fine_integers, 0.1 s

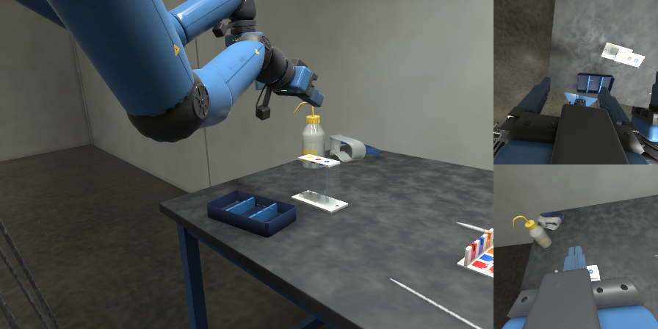R 731 31 258, 86 0 -51, 0 -100 0, 0. L 683 215 294, 0 0 -100, 0 -100 0, 94. Camera 25 -535 384, 62 73 -29, 75 -66 -7
73057,3102,25814,27290,66,15556,41,68263,21548,29390,31415,2,-10,9400

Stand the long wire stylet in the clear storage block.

73111,3009,25570,27289,66,15557,0,68262,21541,29390,31416,2,-5,9400
